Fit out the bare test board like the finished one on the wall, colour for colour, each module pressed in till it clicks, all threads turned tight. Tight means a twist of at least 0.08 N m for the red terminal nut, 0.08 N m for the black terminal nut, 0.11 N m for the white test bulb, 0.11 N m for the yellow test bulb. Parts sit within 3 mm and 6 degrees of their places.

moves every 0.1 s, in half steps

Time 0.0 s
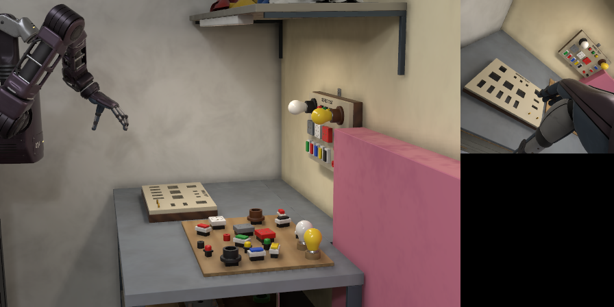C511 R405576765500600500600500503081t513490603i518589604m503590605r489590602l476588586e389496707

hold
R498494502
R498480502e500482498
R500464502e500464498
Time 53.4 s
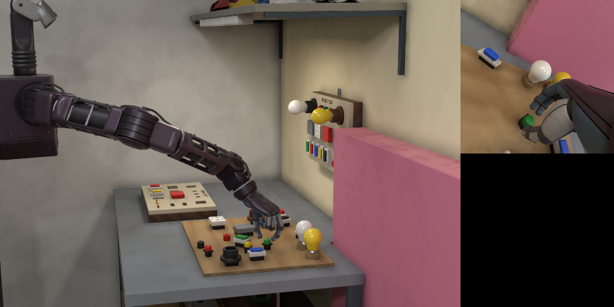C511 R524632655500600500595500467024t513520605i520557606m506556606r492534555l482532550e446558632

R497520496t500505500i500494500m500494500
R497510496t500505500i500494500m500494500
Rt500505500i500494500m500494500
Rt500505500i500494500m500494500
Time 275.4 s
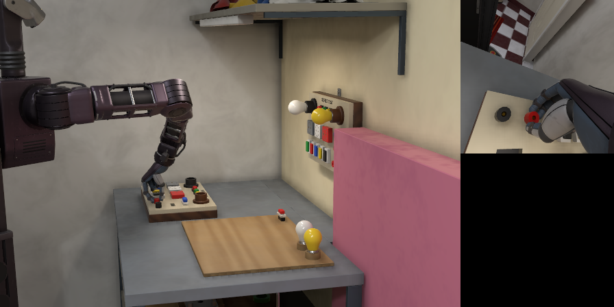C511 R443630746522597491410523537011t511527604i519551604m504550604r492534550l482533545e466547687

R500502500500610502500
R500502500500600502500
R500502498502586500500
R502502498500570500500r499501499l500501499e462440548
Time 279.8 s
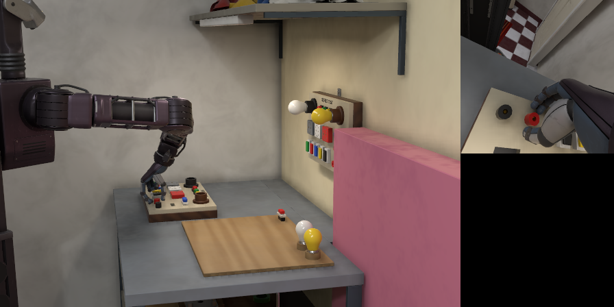C511 R442630746522598498403522508028t512518604i520560605m505559605r492534555l482533550e466558685

R501502492500382498500e463478570
R503502492502382498500e458454576
R505502493502384498500e454444575
R505502495500388500500e456462562
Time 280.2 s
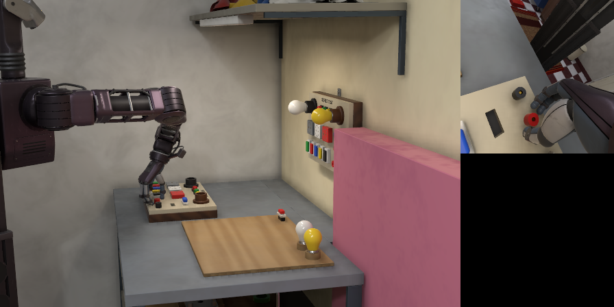C511 R442630746516597516430523433028t512518604i520559605m505559605r492534555l482533550e460551698

R505502495498422500500
R503500495500466500500
hold
hold
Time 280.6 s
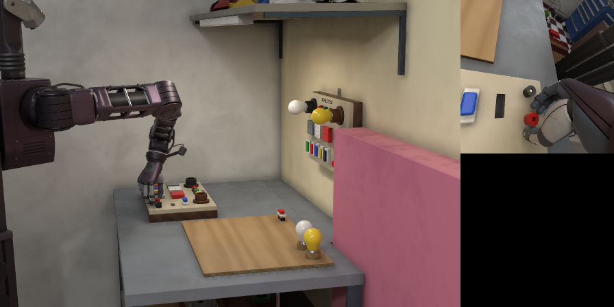C511 R443630745510597520457523413029t512518604i520560605m505560606r492534555l482533550e457549701

R500502498500504498500t501503500i500498500m500496499
R500504500500506498500t501511500i500489500m500488499
R500504498500508500500m500489500
R499502496500512500500t500509500i500495500m500495500
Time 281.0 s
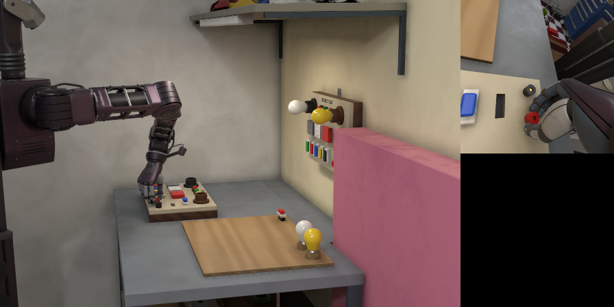C511 R443630746511597520454523414014t513525604i520552605m505551605r492534555l482533550e457549701

R499500496500528500500t500500499
R498502498500548500500t501508497i499497499m500497498r500500499l500500499
R498502498502576500500t503516494i499493497m500493496r500500497l500500498e507500493
R498502498502598500500t503521493i498490497m500491496
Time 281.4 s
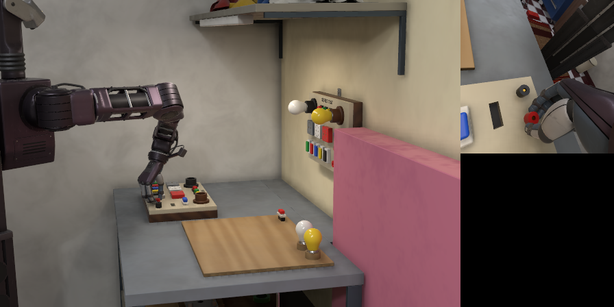C511 R443630746517597515428523434013t512525604i520551605m505550605r492534554l482533549e459550699

R498500500502608500500i498491497l501500498e517492477
R500500500500612502500t504520493r500500498l501501498
R500500500500612502500m499491496r500500498
R500502500502610500500r500500498l500500498
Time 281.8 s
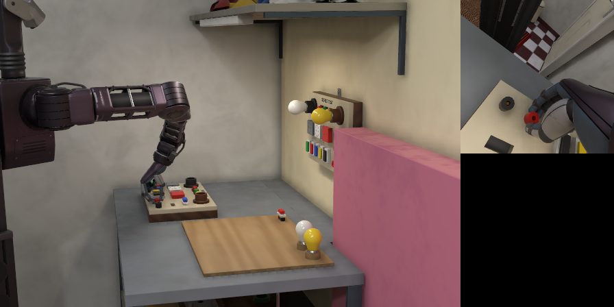C511 R443630746523597499403523504012t511525604i519550605m505550605r492534551l482534546e464549691

R502502500502610500500e515488474
R502500500502610500500t505520493r500500498l500500498e514494472
R502500500502604500500
R502502500502594500500
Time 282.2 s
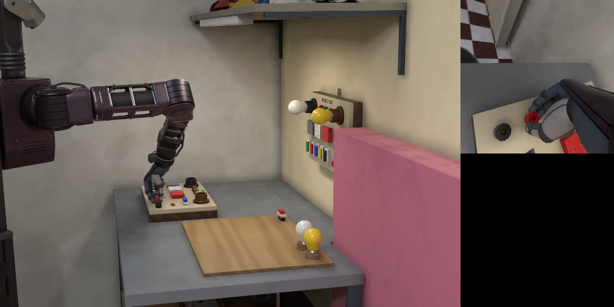C511 R443630747516597484433523571012t511526604i519550605m505550605r492534549l482534544e468546684

R502502498500586502500r500501498l500501499e482450529
R502500498500582502500e490476515
R499500496500578500500e503516495
R499502496500586500500e513556480
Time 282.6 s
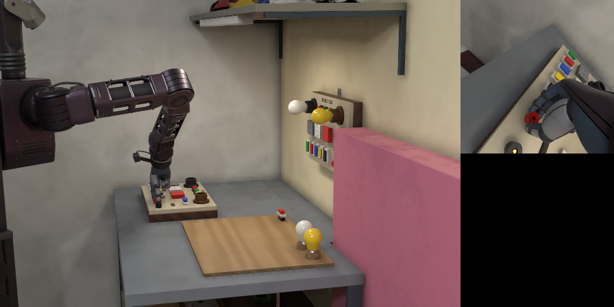C511 R443630747504597477484523596012t511526604i519550605m504550605r492535548l482535543e467541683

R501502496502598500500
R503502495502608500500
R501502496500610498500
R501502496500612500500e478518549
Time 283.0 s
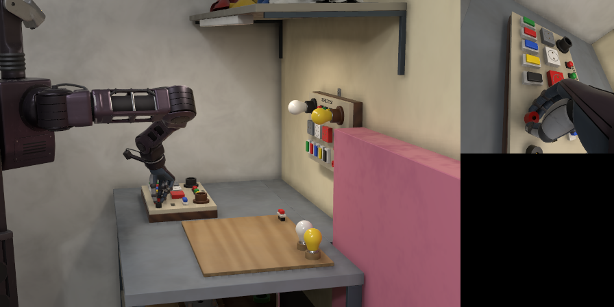C511 R443630746488597481552523582012t512526604i519551605m505550605r492535548l482535543e469551681

R501502496500612500500e472496562
R499500494500612500500e462472578
R499500494500610500500
R501502494500612498500t509519493m500488495r500501499l500500499
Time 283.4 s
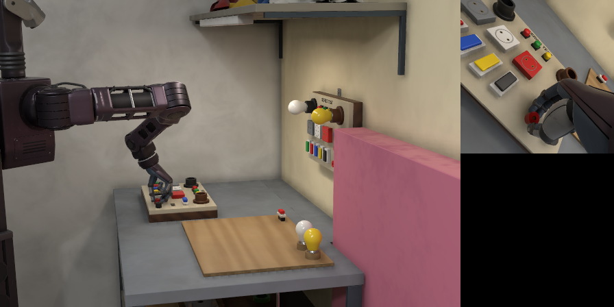C511 R443630746478597496595523520012t508526604i520550605m505552606r492535548l482535543e464549691

R501502492500610500500
R499502490500584500500
R499500494500542500500
Rt511519493m499486493
